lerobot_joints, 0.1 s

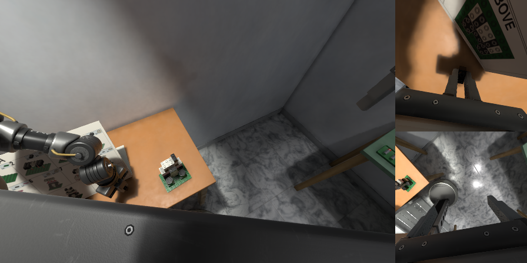R joints 159 47 -128 126 -81 44 147, 370 -349 522, 0 0 -100, 18 -98 0, 110. L joints 67 58 -122 129 -52 -40 45, 256 346 42, 0 -1 -100, 96 -27 0, 14. Torso joints 834. Camera 120 8 738, 55 6 -83, 10 -99 0
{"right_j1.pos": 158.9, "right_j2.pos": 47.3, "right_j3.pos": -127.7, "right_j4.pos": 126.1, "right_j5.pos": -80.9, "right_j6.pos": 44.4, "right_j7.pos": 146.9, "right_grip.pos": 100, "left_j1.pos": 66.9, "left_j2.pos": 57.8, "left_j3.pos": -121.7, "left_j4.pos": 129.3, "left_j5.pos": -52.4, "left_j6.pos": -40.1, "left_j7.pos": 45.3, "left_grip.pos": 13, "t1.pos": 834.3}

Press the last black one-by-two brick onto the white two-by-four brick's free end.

{"right_j1.pos": 158.7, "right_j2.pos": 47.5, "right_j3.pos": -127.8, "right_j4.pos": 126.1, "right_j5.pos": -80.8, "right_j6.pos": 44.1, "right_j7.pos": 146.8, "right_grip.pos": 100, "left_j1.pos": 74.3, "left_j2.pos": 48.3, "left_j3.pos": -123.6, "left_j4.pos": 134.5, "left_j5.pos": -61.6, "left_j6.pos": -38.3, "left_j7.pos": 57.0, "left_grip.pos": 0, "t1.pos": 835.8}
